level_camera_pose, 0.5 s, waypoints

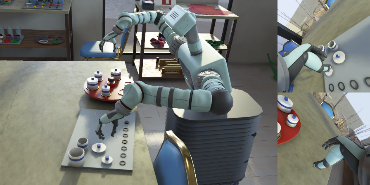R -140 614 1633, 0 100 0, -97 0 -24, 57, tips 13 4 105, 17 74 105, 3 74 105. L -72 667 882, 0 100 1, 95 0 31, 25, tips 13 -20 105, 18 -58 106, 3 -58 106. Base. Camera 765, 3 48 88, 100 -7 0
R465654658500600500403500476057t500500500i500500500m500500500 L482667471500600501595500531025t500500500i500500500m500500500 B500500500

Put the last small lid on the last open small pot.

Rt500499500 L483672458500600500594500534025m500499500
